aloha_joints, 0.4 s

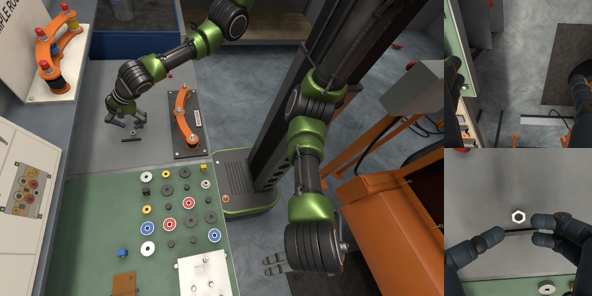R joints -27 17 64 -24 -47 -141, 580 -4 44, -1 0 -100, -100 2 1, 28, tips 0 -23 129, 12 22 131, -12 22 131. L joints 64 -8 109 -40 -108 -77, 161 541 130, 3 8 -100, -100 7 -2, 126, tips 0 75 145, 12 -74 147, -12 -74 147. Torso joints 825. Base. Camera 419 519 702, -21 -49 -84, -97 20 12
[1.117, -0.141, 1.903, -0.692, -1.891, -1.341, 1.00, 0.000, 0.075, 0.145, 0.012, -0.074, 0.147, -0.012, -0.074, 0.147, -0.467, 0.303, 1.117, -0.414, -0.828, -2.463, 0.22, 0.000, -0.023, 0.129, 0.012, 0.022, 0.131, -0.012, 0.022, 0.131, 0.825, 0.000, 0.000, 0.000]

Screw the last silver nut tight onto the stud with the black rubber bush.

[1.118, -0.141, 1.903, -0.692, -1.891, -1.341, 1.00, 0.000, 0.075, 0.145, 0.012, -0.074, 0.147, -0.012, -0.074, 0.147, -0.476, 0.345, 0.953, -0.482, -0.717, -2.371, 0.22, 0.000, -0.023, 0.129, 0.012, 0.022, 0.131, -0.012, 0.022, 0.131, 0.825, 0.000, 0.000, 0.000]
